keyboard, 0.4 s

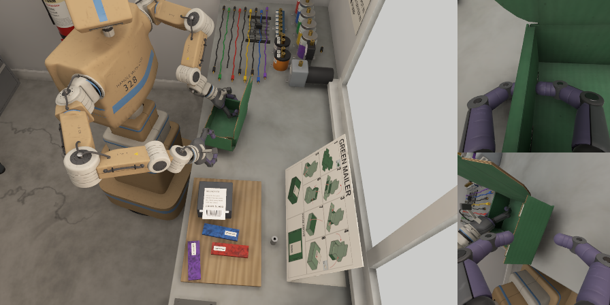R -34 996 673, 49 60 63, 12 67 -73, 52, tips 0 -34 133, 0 34 133. L 63 1097 930, 75 65 -5, -14 8 -99, 5, tips 0 10 127, 0 -12 131. Base. Camera 1101, 1 84 54, 100 -2 0

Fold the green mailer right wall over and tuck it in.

R> d6 f31 w7 i3 q2 l1 x6 thumb 0 1 0 index 0 -3 0 L> r1 x5
